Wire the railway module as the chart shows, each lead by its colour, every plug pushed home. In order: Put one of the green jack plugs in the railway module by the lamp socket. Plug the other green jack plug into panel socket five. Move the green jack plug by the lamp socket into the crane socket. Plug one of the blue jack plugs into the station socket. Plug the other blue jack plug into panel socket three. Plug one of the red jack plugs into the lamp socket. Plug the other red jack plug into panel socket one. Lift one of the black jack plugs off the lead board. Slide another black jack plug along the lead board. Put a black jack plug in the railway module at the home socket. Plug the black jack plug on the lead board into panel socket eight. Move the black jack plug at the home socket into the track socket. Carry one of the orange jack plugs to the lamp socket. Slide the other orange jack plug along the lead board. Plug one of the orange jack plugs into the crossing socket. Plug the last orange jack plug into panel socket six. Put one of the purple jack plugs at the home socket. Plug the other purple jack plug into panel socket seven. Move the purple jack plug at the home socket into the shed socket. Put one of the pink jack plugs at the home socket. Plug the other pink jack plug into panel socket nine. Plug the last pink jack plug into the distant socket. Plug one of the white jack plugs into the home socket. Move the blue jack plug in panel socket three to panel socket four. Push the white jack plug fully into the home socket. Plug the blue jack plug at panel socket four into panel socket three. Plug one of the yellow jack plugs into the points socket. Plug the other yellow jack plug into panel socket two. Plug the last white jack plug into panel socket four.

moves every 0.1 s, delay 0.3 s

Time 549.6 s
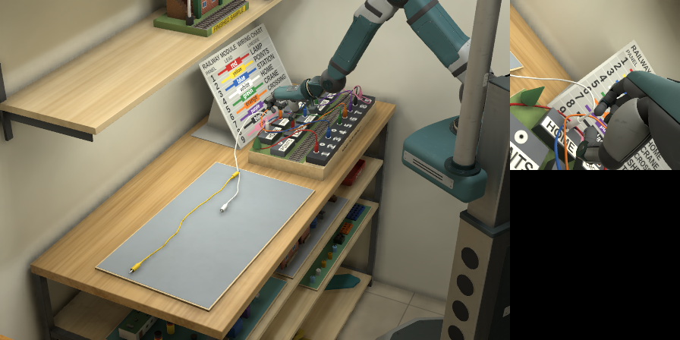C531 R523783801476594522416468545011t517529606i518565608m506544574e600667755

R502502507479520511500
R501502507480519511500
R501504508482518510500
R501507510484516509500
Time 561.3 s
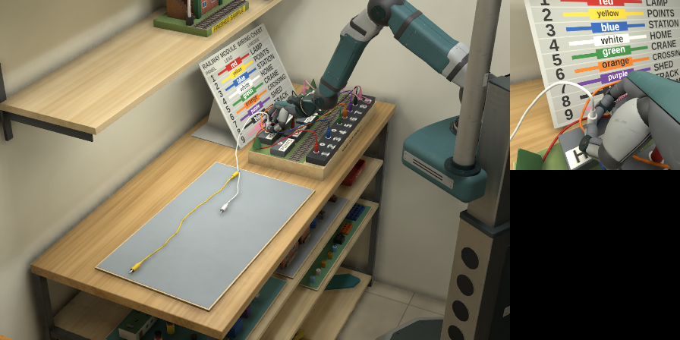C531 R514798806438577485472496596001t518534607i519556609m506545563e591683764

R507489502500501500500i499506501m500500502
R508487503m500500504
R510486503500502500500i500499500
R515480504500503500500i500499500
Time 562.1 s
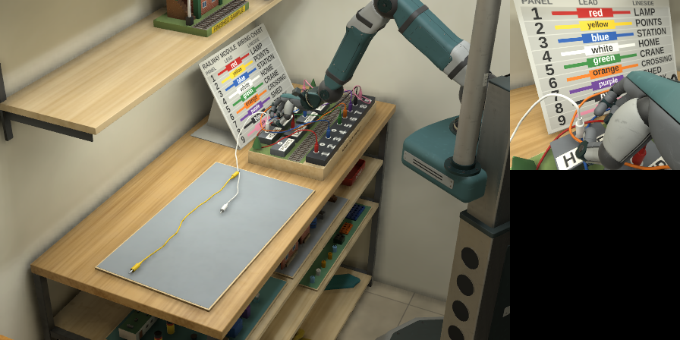C531 R520789808437577487475496597011t517528607i517565608m506544574e598674762

R506493502
hold
hold
R506496496507493494500
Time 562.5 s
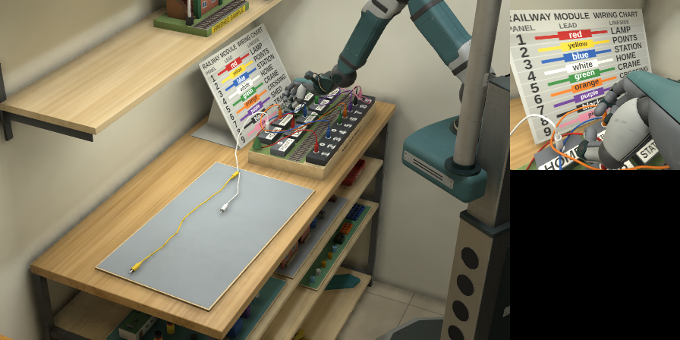C531 R528779810437577490479496598010t517529607i517565608m506544574e605666760

R513493492515486488500t500502499i500497499m500500499
R516491490520482486500t500499500i500499500m499500500
R515491489520482486500t500502499i500498499
R514492489520482485500t500500501i500501500m500500501
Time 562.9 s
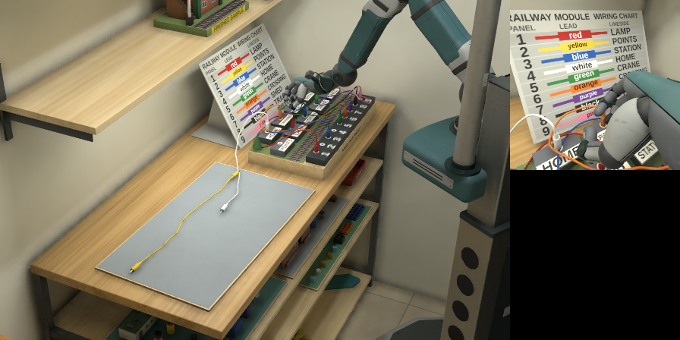C531 R530778809442581491473491596010t517529607i517565608m506544574e607664758

R514493489519482485500t501500500
R514495488519482485500t500499500
R514497488519482486500
R514499487519482486500
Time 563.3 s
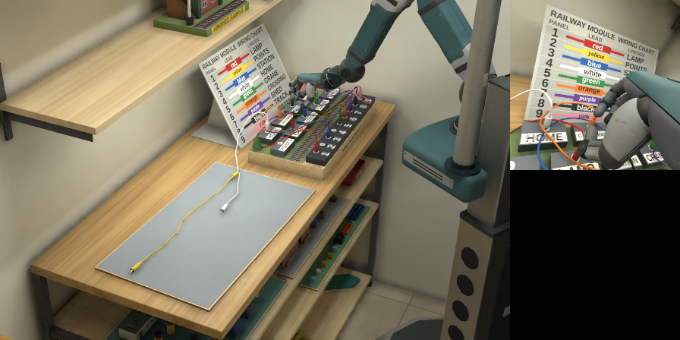C531 R537775805461592504446473580008t517530607i518564607m506543574e611659754

R514500487519482487500
R513503487518483487500i500499500
R513505487518483487500
R513507486518483487500
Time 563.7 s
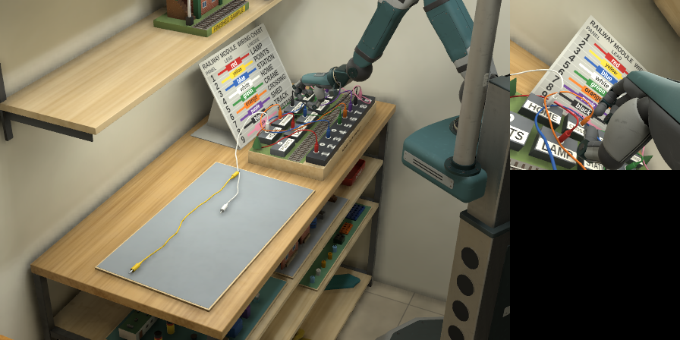C531 R544774801477595522422468554009t517530606i518564607m506543574e614656751

R513508485518483488500
R513509485518483488500
R513509485518483488500
R514509485518483488500
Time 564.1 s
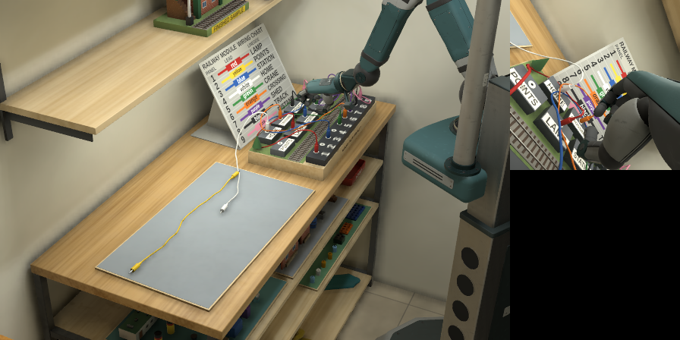C531 R550776796486589543407474525009t517530606i518564607m506543574e614655749

R513509486517484489500
R508506492511490493500
hold
hold
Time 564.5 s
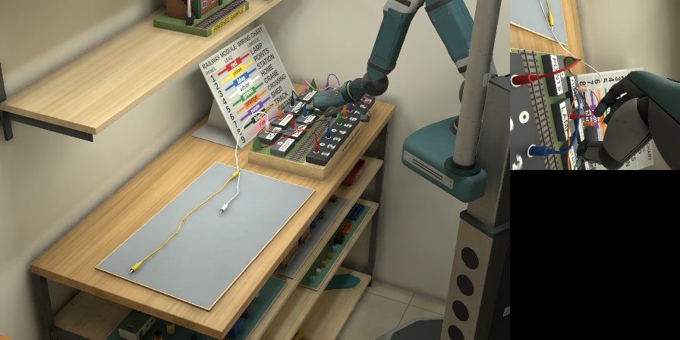C531 R555779791488578562401488495009t517530606i518564607m506543574e612656748

R500500500500500500500
hold
R501502499
R507513497
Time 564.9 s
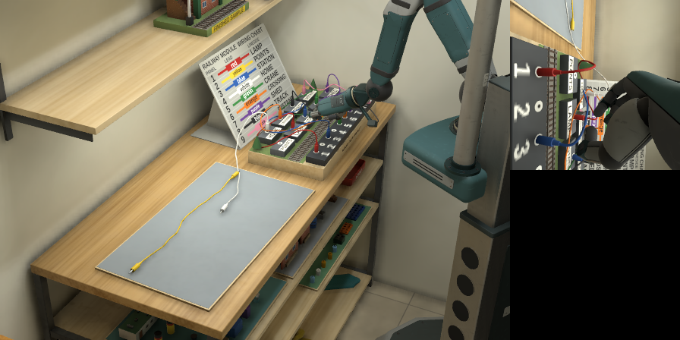C531 R556780790487574566401493489009t517530606i518564607m506543574e612656748

R512525496500501500500
R511530501500502500500
R507528507500503500500
R503523512500503500500
R501518515500503500500
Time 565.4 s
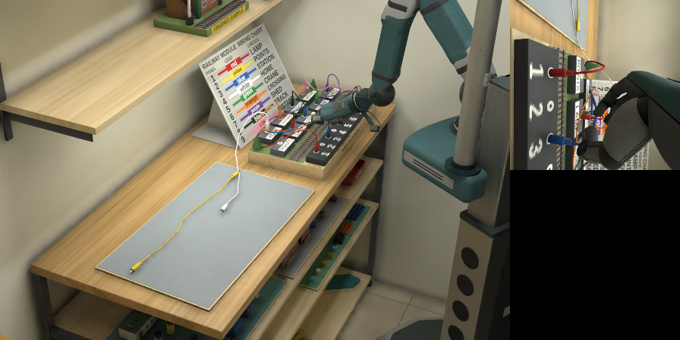C531 R560787789488574566401493489009t517530606i518564607m506543574e606662753

R499512515500503500500
R500507512500502500500
R500504511500502500500
R500503510500502500500
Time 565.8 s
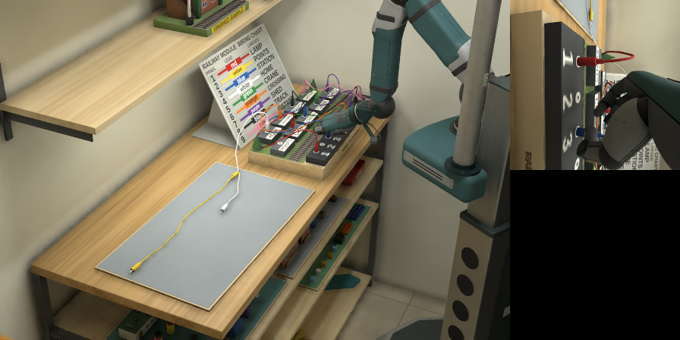C531 R561796794490574567400493494009t517530606i518564607m506543574e601669759

R500502507
hold
hold
hold
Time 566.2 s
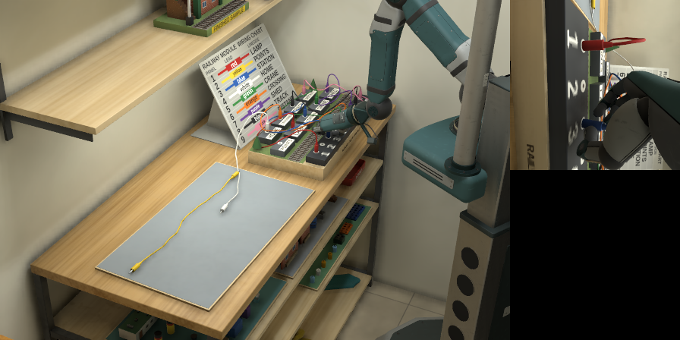C531 R561798798492574567400493496009t517530606i518564607m506543573e601671761

Rm500500503
Rt500505500i500496500m500500502
R498501501
R498502502i500495500
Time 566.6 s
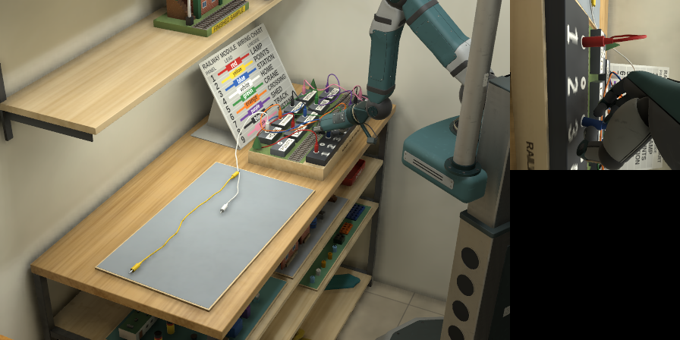C531 R561798798492574567400493496009t517530606i518564607m506544573e601671762

Rt500502500i500495500
Rt500497500i500495500
Ri500495500
Rt500502498i500497498m500500502
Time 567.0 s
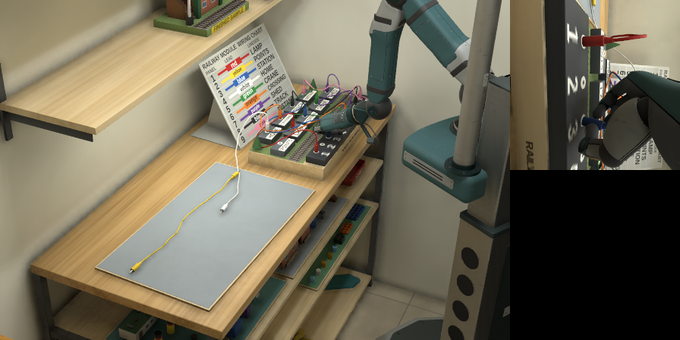C531 R561798798493574567400493497003t517534606i518559608m507544572e601671762

Rt501511495i502491494m500500499
Rt502518491i503486490m500500497
Rt503518490i504484488
Rt503519490i504482489m500500497
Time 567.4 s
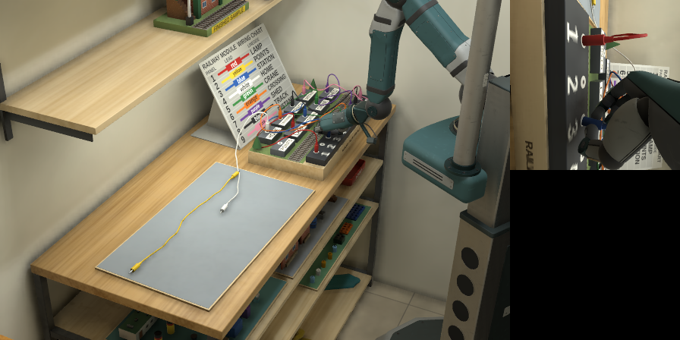C531 R561798799493573567400493497001t517534605i519556607m507544571e601671762

Rt502518490m500500497
Ri504482488m500500497
R499500501m500500497
R499498501
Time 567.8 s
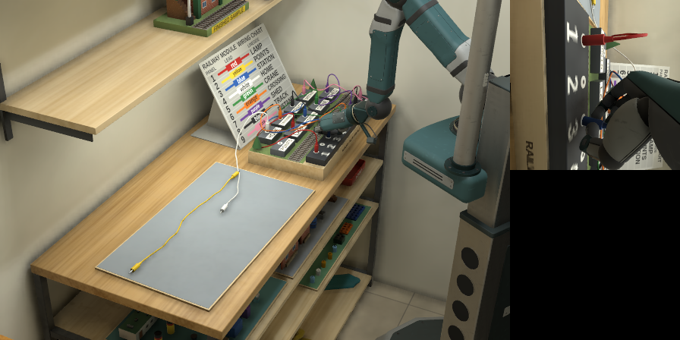C531 R561798799493574567400493497000t518535606i519556608m507544567e601671762

R499496501m500501498
R499495501
R499493501
R499492501
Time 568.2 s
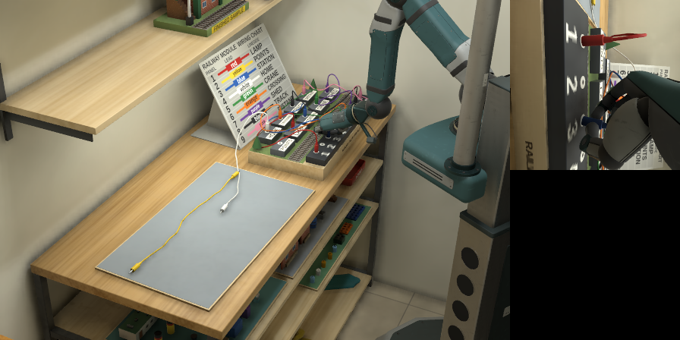C531 R561798799493574567400493497000t518535606i519556608m507545564e601670761

R499491501
R499490500
R499489500
R499490500
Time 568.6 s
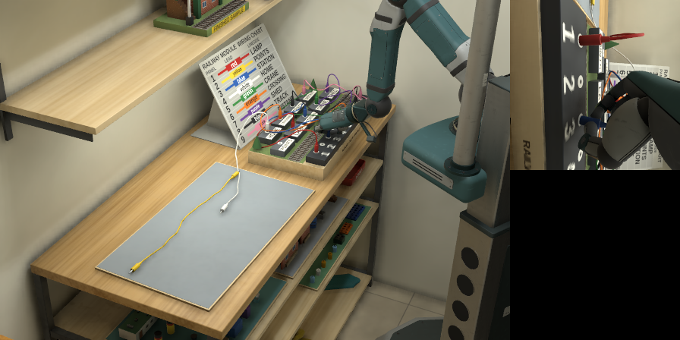C531 R561797799493574567400494497000t520535607i519556608m507545564e602669761

R499492500
hold
R499500499t500517489i504484488m500500499
Rt499513492i503487491m500501498
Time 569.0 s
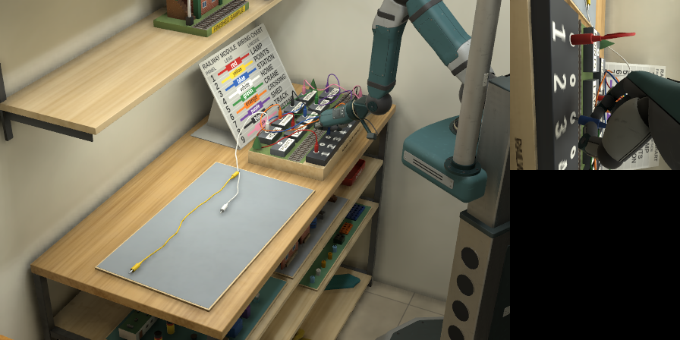C531 R561793799493574567400493497000t519535607i519556608m507545564e604667760

Rt499509495i502491494
Rt499508495
R500498500t499507496i501493495
R500495500t499506496i501494496
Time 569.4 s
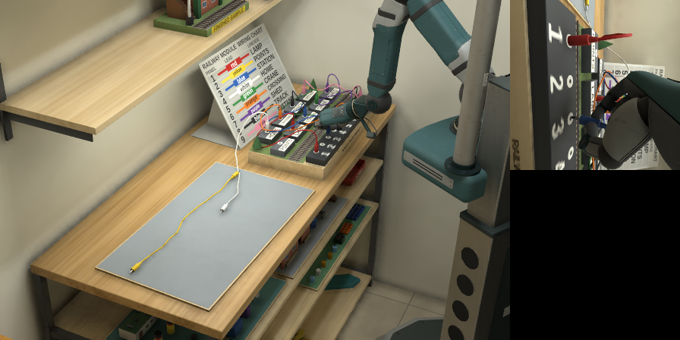C531 R561794799493574567400493497001t518535607i519556608m507546562e604667759

R502492501500501500500t500505497m500499501
R504492504i501495497
R506494508500502500500
R509496511500504500500t500504498i501495498
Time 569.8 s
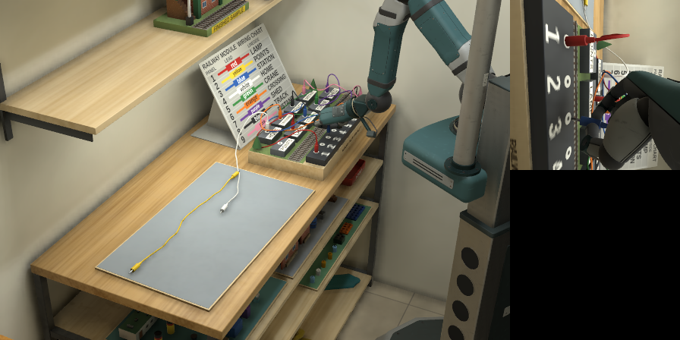C531 R561792799493574567400493497001t517534606i519556608m507546562e605665759

R510497513500504500500
R511497514500504500500i501496498
R511497515500504500500
R511497514500505500500
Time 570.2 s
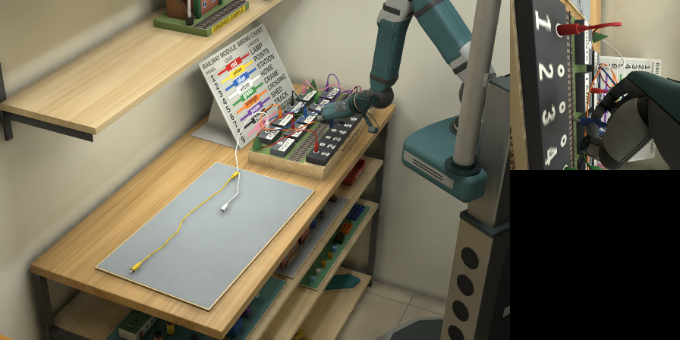C531 R564790803496574567400493501001t517534606i519556608m507545563e608664759

R511498514500504500500
R510498513500504500500
R505499509t501505498i501495498
R498500504
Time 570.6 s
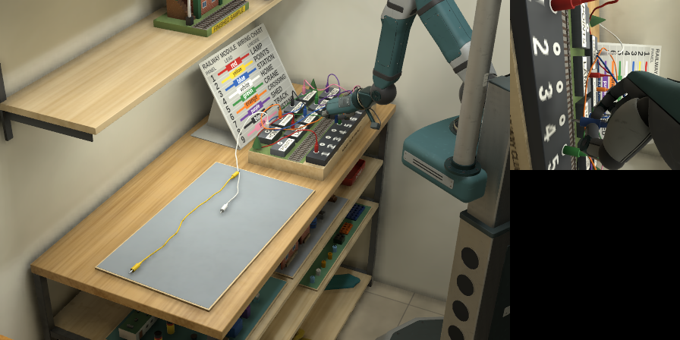C531 R568789808500574567401493507001t517534606i519556608m507545563e611663761

R494501499500499500500
R492501497501498500500
R494500498
R497500499500499500500
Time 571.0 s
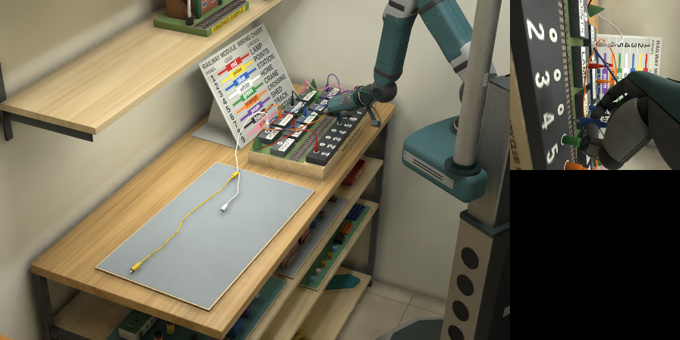C531 R568789810500574567401493509001t518534607i519556608m507545563e611663762

hold
hold
hold
R500502499
